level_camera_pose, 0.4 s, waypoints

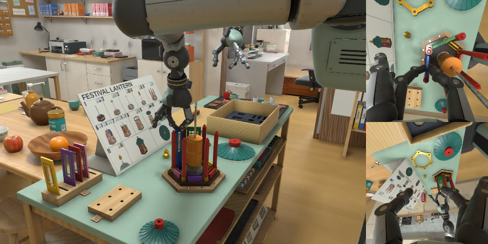R 171 183 1250, -32 87 -38, 75 -1 -66, 59, tips 0 -39 145, 23 102 130, 0 37 146, -23 102 129. L -10 337 909, 3 98 21, 88 7 -48, 0, tips 0 9 144, 23 -87 141, 0 -7 146, -23 -79 145. Base. Camera 1310, 0 33 94, 100 -1 0
R543546562468587462575499434059t500500500i500500500m500500500r500500500 L498584477503598521588507452000t500500500i500500500m500500500r500500500 B500500500

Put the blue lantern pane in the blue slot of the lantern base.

Rr500500501 L497587477t500482491i500498499m500527484
